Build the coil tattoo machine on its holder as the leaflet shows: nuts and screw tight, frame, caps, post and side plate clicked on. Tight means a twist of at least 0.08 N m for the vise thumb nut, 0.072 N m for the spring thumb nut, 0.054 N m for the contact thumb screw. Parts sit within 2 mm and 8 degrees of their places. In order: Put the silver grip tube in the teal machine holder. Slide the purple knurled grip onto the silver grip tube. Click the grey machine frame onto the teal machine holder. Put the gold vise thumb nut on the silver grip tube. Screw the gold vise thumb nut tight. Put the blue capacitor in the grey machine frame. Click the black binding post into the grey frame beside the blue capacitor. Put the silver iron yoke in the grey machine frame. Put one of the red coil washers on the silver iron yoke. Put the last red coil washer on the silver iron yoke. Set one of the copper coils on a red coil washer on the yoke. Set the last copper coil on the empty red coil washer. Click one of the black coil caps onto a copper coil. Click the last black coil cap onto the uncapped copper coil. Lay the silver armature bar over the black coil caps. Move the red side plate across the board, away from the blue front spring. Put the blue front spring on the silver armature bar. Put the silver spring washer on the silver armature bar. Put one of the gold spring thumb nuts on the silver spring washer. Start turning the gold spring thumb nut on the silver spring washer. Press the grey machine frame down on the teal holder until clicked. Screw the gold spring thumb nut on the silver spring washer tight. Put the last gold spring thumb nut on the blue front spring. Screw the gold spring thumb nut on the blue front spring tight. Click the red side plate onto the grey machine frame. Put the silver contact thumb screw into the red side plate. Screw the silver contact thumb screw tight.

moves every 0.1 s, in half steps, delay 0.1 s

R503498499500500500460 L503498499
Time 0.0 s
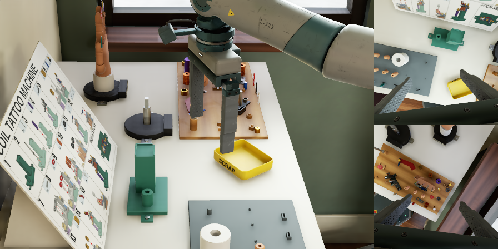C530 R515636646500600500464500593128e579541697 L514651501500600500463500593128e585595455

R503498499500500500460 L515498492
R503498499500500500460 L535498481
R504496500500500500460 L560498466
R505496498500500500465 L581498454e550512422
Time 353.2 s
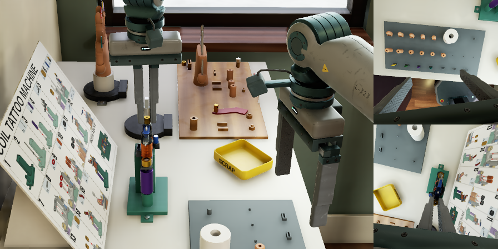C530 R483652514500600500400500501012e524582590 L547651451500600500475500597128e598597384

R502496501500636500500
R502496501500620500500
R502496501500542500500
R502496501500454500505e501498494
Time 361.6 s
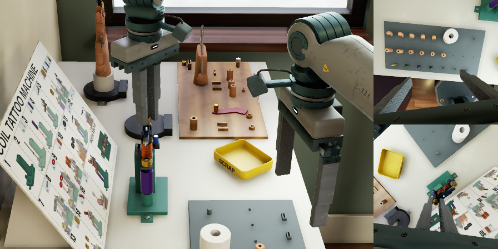C530 R484652514501600500436501424017e524581589 L547651451500600500475500597128e598597384

R501498503499610502500
R501498503499630502500
R501498503500634500500e499504493
R502498501500636500500
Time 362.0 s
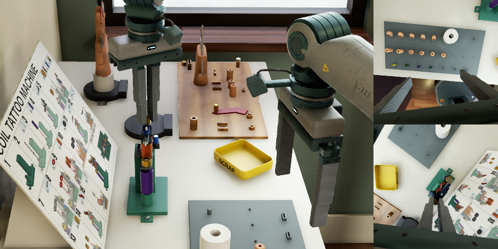C530 R483652514500600500408500460012e524581590 L547651451500600500475500597128e598596384

R504498502500636500500
R504498502500636500500e501506494
R504498502500636500500
R504498502500620500500
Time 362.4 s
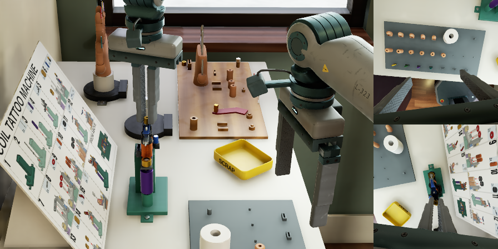C530 R483652514500600500409500541012e524582590 L547651451500600500475500597128e598597384

R504498502500542500500e500498496
R504498502500454500505
R504498502500392500500
R504498502500370500500
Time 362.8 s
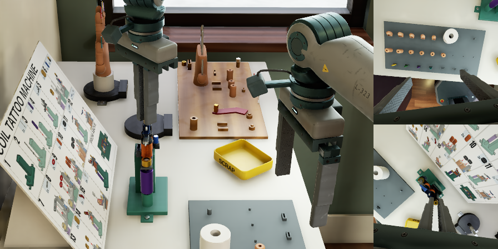C530 R483652514500600500429500570016e524581590 L547651451500600500475500597128e598597384

R501496503500366500500e501500494
R501498503500364500500
R501498503500364500500
R502500501500364500500e499494493
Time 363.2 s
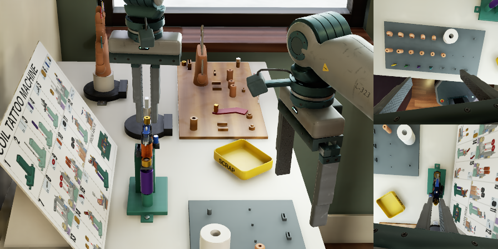C530 R483652514500600500400500496017e524581590 L547650451500600500475500597128e598596384

R502498501500364500500
R502496501500380500500
R502496501500454500500
R502498501500538500493
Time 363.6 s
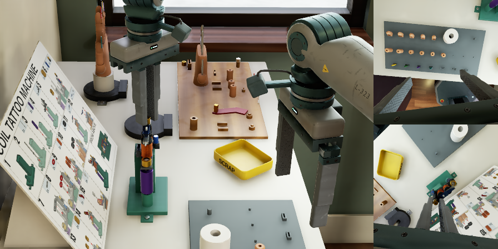C530 R483652514500600500434500425017e524580589 L547651451500600500475500597128e598597384

R502498501500598500500e501502494
R502498501499620502500
R501498503499624502500
R501498503500624500500
